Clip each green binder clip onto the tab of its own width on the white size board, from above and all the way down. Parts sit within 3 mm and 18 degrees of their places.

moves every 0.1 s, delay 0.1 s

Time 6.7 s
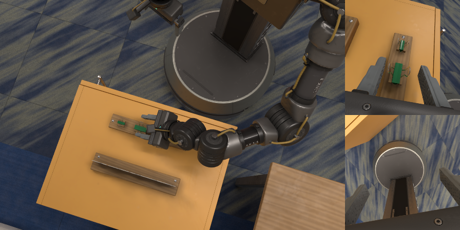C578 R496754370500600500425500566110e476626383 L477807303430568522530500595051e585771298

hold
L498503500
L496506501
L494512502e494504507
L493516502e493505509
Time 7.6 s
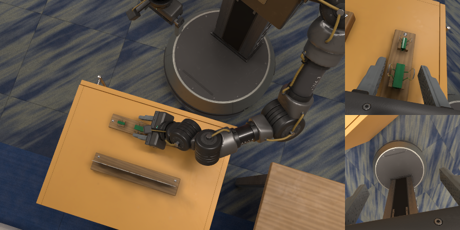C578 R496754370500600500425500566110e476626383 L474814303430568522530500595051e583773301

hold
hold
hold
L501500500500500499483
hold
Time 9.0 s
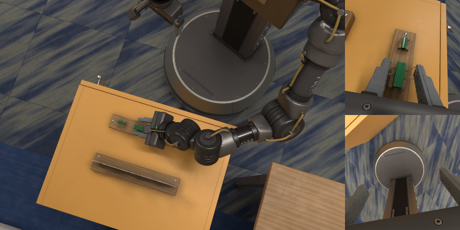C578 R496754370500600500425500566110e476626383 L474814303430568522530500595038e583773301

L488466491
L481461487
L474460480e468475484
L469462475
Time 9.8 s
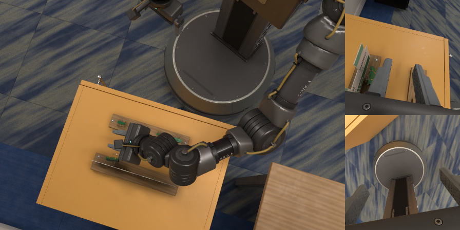C578 R496754370500600500425500566110e476626383 L456788288431568522530499595033e563755290

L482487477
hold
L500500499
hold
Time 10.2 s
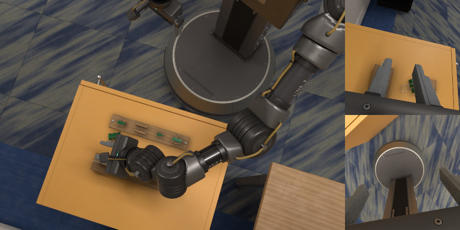C578 R496755370500600500425500566110e476626383 L449784281431569522530499595033e554743287

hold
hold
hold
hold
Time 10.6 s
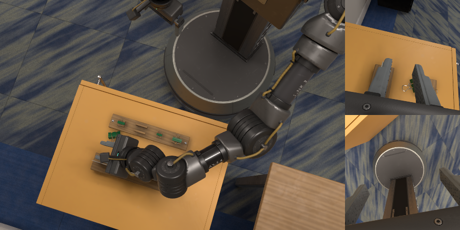C578 R496754370500600500425500566110e476626383 L449784281431569522530500595033e554743287

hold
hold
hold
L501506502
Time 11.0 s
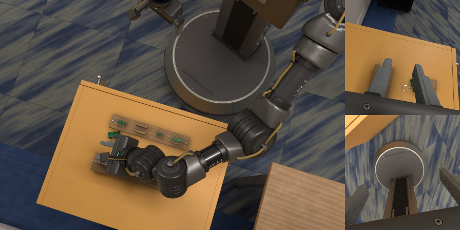C578 R496754370500600500425500566110e476626383 L449784281431568522530500595033e554743287

L502512505499501500500
L503515506496506499500
L503513505493511499500
L503512505490514498500
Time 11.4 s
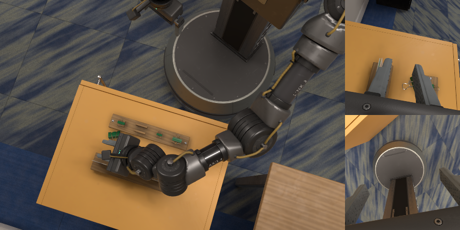C578 R496754370500600500425500566110e476627383 L450788282432570523534502594033e555745288

L504513506489516498500
L503513506488517498500
L504514505489518498500e489483497
L504514506489518498500e488481497
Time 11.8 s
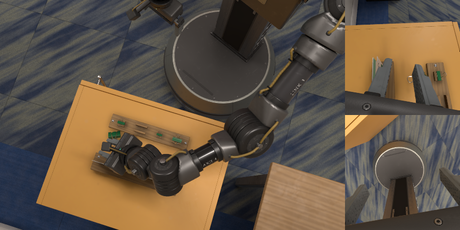C578 R496754370500600500425500566110e476626383 L451793285439575526554515583033e552741287

L504514505490518498500e487480499
L504514506490519499500e485481501
L504513505491518499500e484481502
L504513505491519499500e484479503
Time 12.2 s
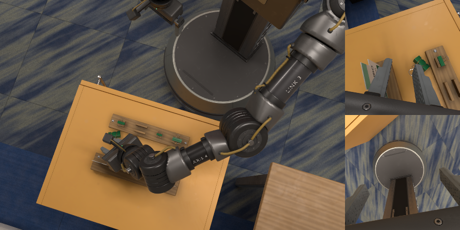C578 R496754370500600500425500566110e476626383 L453799287447579530572524565033e547734287

L504513506491519499500e483478503
L504514505491519499500e483479505
L504513505492518499500e484482507
L505514505494516499500e486489509
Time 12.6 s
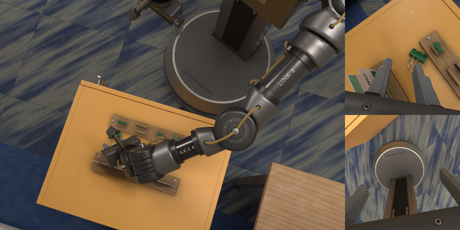C578 R496754370500600500425500566110e476626383 L454804289455583533586530542033e540726288

L505514505495513499500e490495508
L504514505e495501505
L502513504e499504503
L502509503
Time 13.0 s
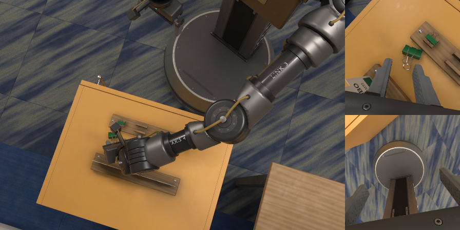C578 R496754370500600500425500566110e476627383 L456809291461585534591531528033e536723291

L501504502500500500500
hold
hold
L499505501
L498511502
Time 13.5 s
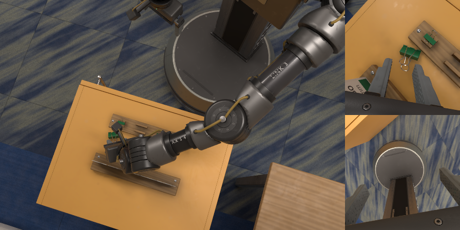C578 R496754370500600500425500566110e476626383 L456810291461585534591531528033e537724291

L496519504500501500500e489510517
L495522504e487512520
L494521505e488513521
L495517505
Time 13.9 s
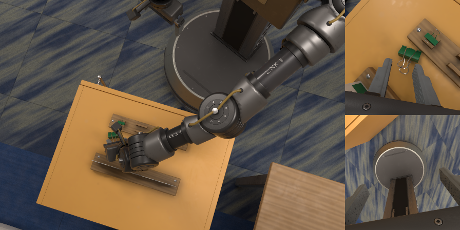C578 R496754370500600500425500566110e476626383 L455816292461585535591531527033e533728297

L496512504
L497507502
Le499502502
L499501500
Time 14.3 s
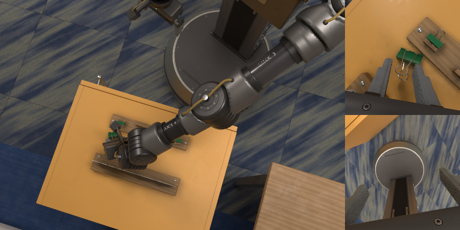C578 R496754370500600500425500566110e476626383 L453822294461585535591531527033e530732304

hold
hold
hold
L500500500500500500482
L501500500
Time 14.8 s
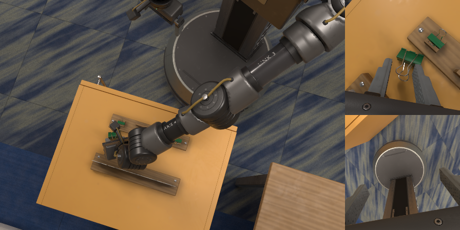C578 R496754370500600500425500566110e476627383 L453822294461585535591531527033e530732303

hold
hold
L500496500e504493491
L500491500500500500494e506487484
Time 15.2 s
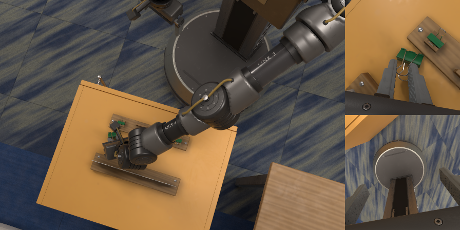C578 R496754370500600500425500566110e476627383 L453822294461585535591531527018e530732303

L500481500e509479478
L500472500e510475477
L501464499
L501463500500501500500
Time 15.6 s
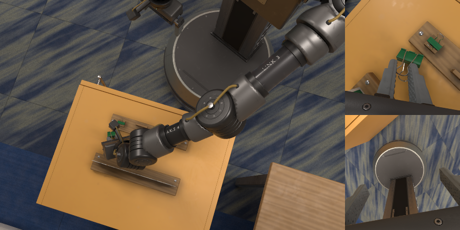C578 R496754370500600500425500566110e476627383 L453816294461585534591531527018e533725296

L501469500
L500479501
L500490500
L500496500
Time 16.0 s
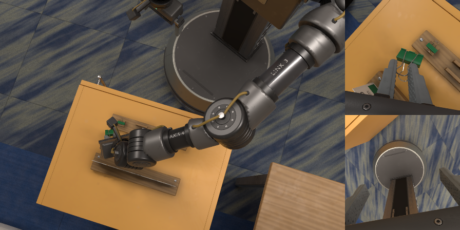C578 R496754370500600500425500566110e476627383 L453804294461585534591531526018e536716289

hold
hold
hold
L500496501
L501491502
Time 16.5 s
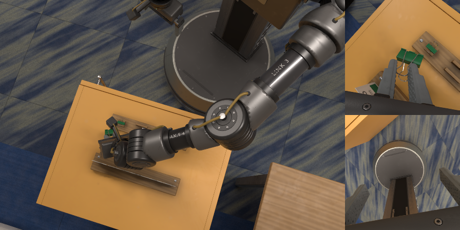C578 R496754370500600500425500566110e476627383 L453803294461585535591531526018e536715288

L504487503498501500500
L508487504495502499500
L510489505490503499500
L511492505486505498500
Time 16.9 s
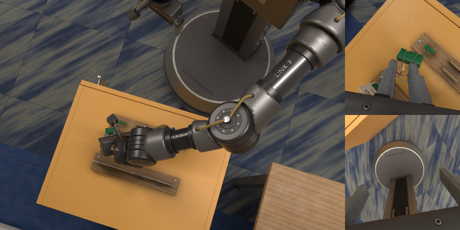C578 R496754370500600500425500566110e476627383 L455799295462586533592532524018e538711286

L512495505483506498500
L512497506482507498500
L512498507481507499500
L512499506481507499500
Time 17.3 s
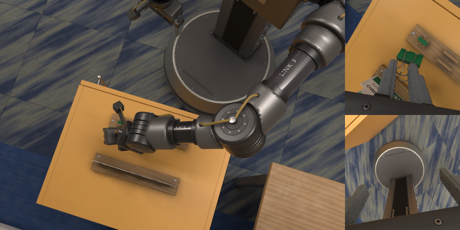C578 R496754370500600500425500566110e476627383 L459797297465592517593534511018e539703284

L512500506481507500500
L513501506481506500500
L512501506481506501500
L512502507481506501500
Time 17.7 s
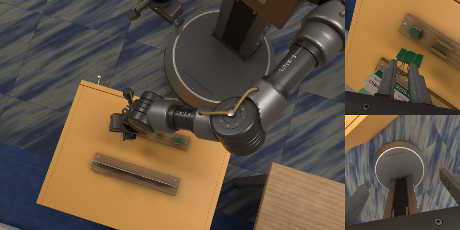C578 R496754370500600500425500566110e476627383 L464797299465594496594535494018e537698285

L511503506482507501500
L511503506481507501500
L511504506481507502500
L510505506481506503500
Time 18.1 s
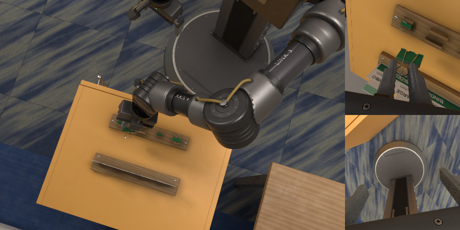C578 R496754370500600500425500566110e476627383 L468798301462590477592533477018e533695289

L510505506481506503500e485511517
L509505506481506503500e486518516
L509506505481507504500e490525513
L509509505482507504500e492531512
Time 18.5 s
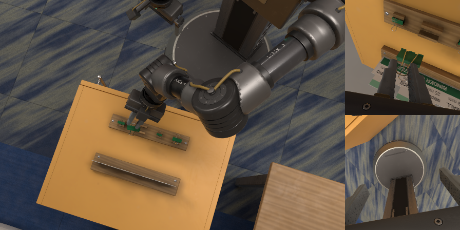C578 R496754370500600500425500566110e476626383 L472800303456580459588529462018e528699295

L508511506486505504500e497535509
L508514507490503503500e501536505
L506515505e505530500
L504515503e506523499
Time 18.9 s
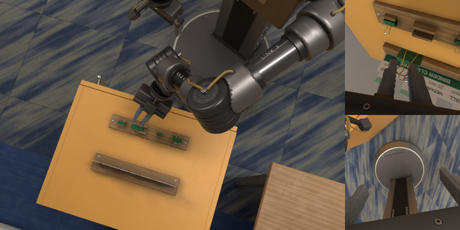C578 R496754370500600500425500566110e476626383 L475804305448569449583525450018e526711299

L502509501
L501504500
hold
hold
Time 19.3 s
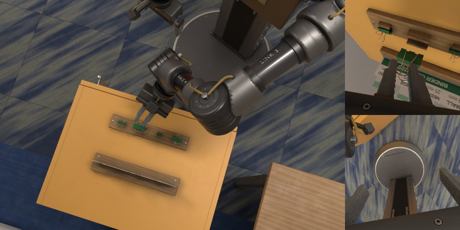C578 R496754370500600500425500566110e476626383 L476808306448567448583525450018e528717299

hold
L500504500499500500500
L501508501499500501500
L501512502
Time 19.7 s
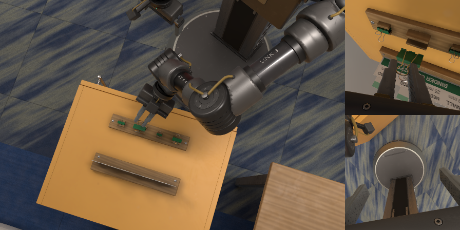C578 R496754370500600500425500566110e476626383 L476809306448567447583524450018e528717299

L501512501499500501500
L500512500
L500511500
L500509500
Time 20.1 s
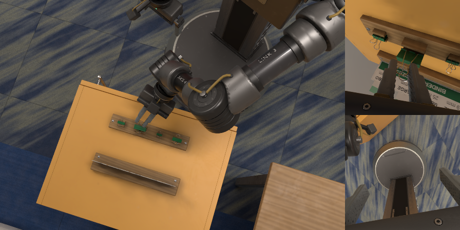C578 R496754370500600500425500566110e476626383 L476813306447566446583525449018e528721300

L500508501
L500505501
L501503501
L501501500
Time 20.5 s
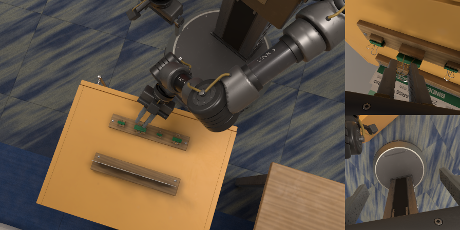C578 R496754370500600500425500566110e476626383 L476816306447566446583525449018e528722301

hold
hold
L500500500500500500515
hold
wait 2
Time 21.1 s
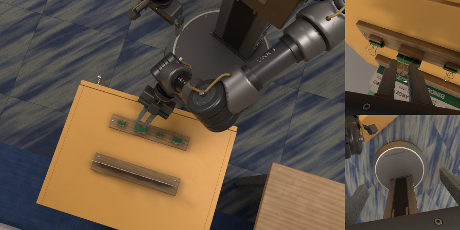C578 R496754370500600500425500566110e476627383 L477816306447566446583525449018e528722301

hold
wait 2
L501498502
L503494504
L507488507
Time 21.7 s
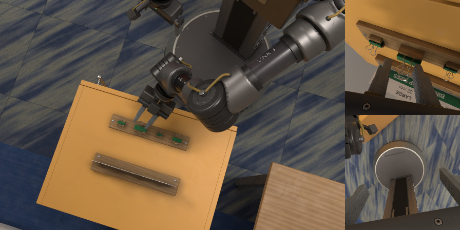C578 R496754370500600500425500566110e476627383 L477816306447566446583525449033e528722301

L509483508
L509477509
L507474508
L505477506
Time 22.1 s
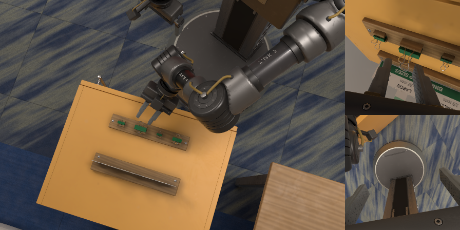C578 R496754370500600500425500566110e476627383 L480810309447566447582525449033e528722300

L503484503
hold
L500497500
hold
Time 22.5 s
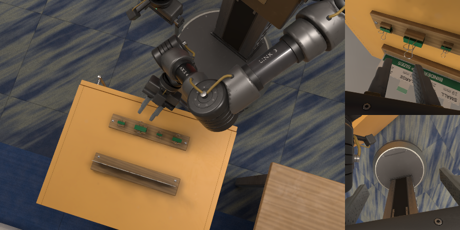C578 R496754370500600500425500566110e476627383 L481803311447566447582525449033e527720301

hold
hold
L500499500500500500518
hold
L500499499
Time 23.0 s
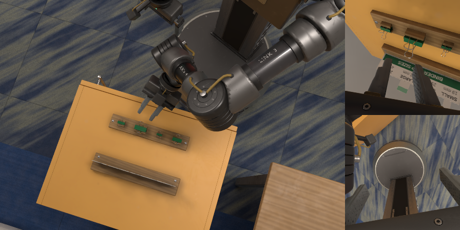C578 R496754370500600500425500566110e476626383 L481803311447566446583525449033e527720301

hold
hold
hold
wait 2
L500499497501500500500
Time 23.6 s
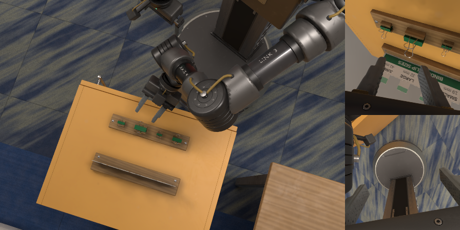C578 R496754370500600500425500566110e476626383 L481803311447566446583525449051e527719301

L500499494502499501500e503492492
L500499493506497504500
L500500495510495507500
L500500497514494510500
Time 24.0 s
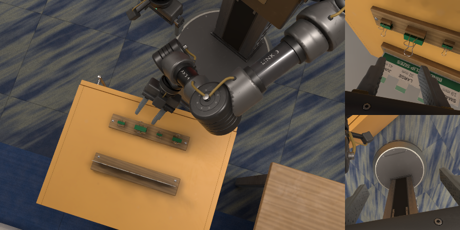C578 R496754370500600500425500566110e476626383 L481803309447567448583530453051e528717298

L500500497515493510500
L500499497516492510500
L499499497517492510500
L499499497517492510500
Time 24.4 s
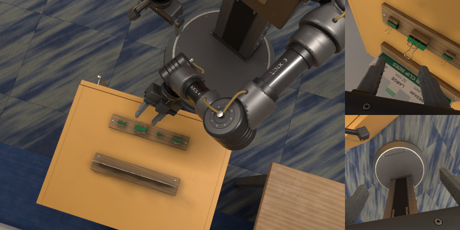C578 R496754370500600500425500566110e476626383 L481803307443569456582548469051e536715289

L499500497517492509500
L499500498517492508500
L499499498517492508500
L499499498517492508500
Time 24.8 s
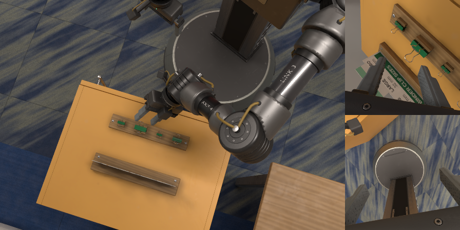C578 R496754370500600500425500566110e476626383 L480803306439571465578562491051e544713281

L499499497518492508500
L499500497518492507500
L499500497518492506500
L499500497518492506500
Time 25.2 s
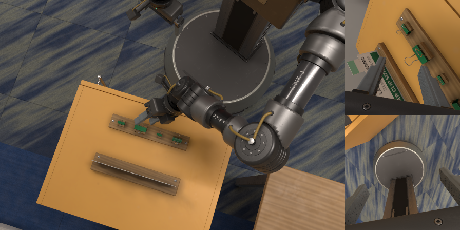C578 R496754370500600500425500566110e476626383 L480802305436572475572568514051e553714275

L498500497518491506500
L499500497518491505500
L499500498518491504500
L498500498518492504500
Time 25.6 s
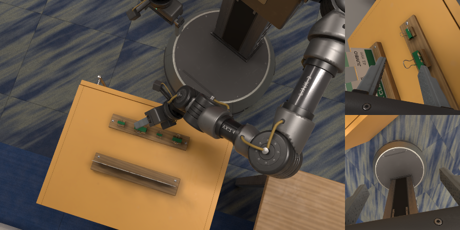C578 R496754370500600500425500566110e476626383 L479802304433573485564566539051e561716271

L498501498519492504500
L498501497519491503500
L499501498518491502500
L499502498518491502500
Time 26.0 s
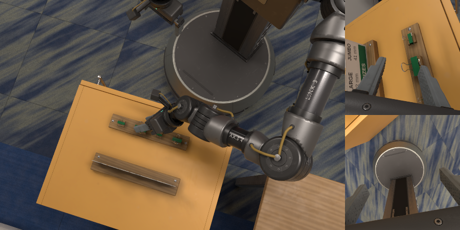C578 R496754370500600500425500566110e476626383 L478803303432573495555556561051e568719269

L498503499518492502500
L498502498519491501500
L498502499519491500500
L499503499519491500500
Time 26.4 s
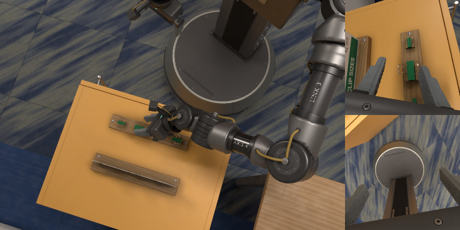C578 R496754370500600500425500566110e476626383 L478804302431572505546539579051e573722268

L499504499519492500500
L500504500519492499500
L499503500518492499500
L500504501516493499500
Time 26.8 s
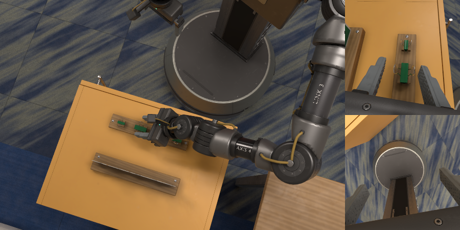C578 R496754370500600500425500566110e476626383 L477805302430570515537517591051e576726268

L500504501514494499500
L500504501510496499500
L499504501506497499500
hold
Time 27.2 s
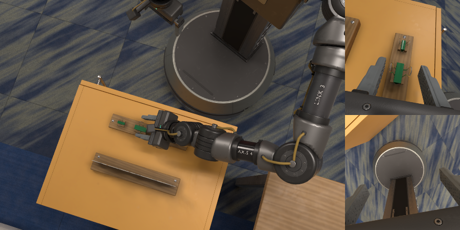C578 R496754370500600500425500566110e476626383 L477807302430568522530501595051e578729269

L500501500
hold
hold
hold
L498503501
